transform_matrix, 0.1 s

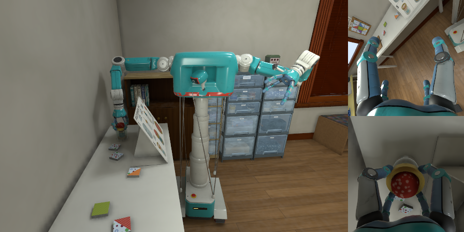R 295 -540 86, 0 0 -100, 55 84 0, 68, tips 0 -43 123, 41 0 123, 0 38 122, -40 0 123. L 483 303 358, 26 -69 -67, -96 -27 -10, 126, tips 0 73 123, 73 0 123, 0 -73 123, -73 0 123. Base. Camera 1361 -108 562, -93 -7 -35, -7 100 -2
right matrix: -0.836 0.548 0.003 0.295 0.548 0.836 -0.003 -0.540 -0.004 -0.001 -1.000 0.086; gripper: 0.068; thumb: 0.000 -0.043 0.123; index: 0.041 0.000 0.123; middle: 0.000 0.038 0.122; ring: -0.040 0.000 0.123
left matrix: 0.113 -0.958 0.265 0.483 -0.667 -0.271 -0.694 0.303 0.736 -0.098 -0.669 0.358; gripper: 0.126; thumb: 0.000 0.073 0.123; index: 0.073 0.000 0.123; middle: 0.000 -0.073 0.123; ring: -0.073 0.000 0.123
base: 0.000 0.000 0.000

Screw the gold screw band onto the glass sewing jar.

right matrix: -0.546 0.838 -0.001 0.295 0.838 0.546 0.000 -0.542 0.001 -0.001 -1.000 0.080; gripper: 0.053; thumb: 0.000 -0.012 0.113; index: -0.003 0.002 0.103; middle: 0.001 -0.003 0.102; ring: 0.003 0.002 0.104
left matrix: 0.114 -0.958 0.264 0.484 -0.668 -0.270 -0.693 0.301 0.735 -0.097 -0.671 0.358
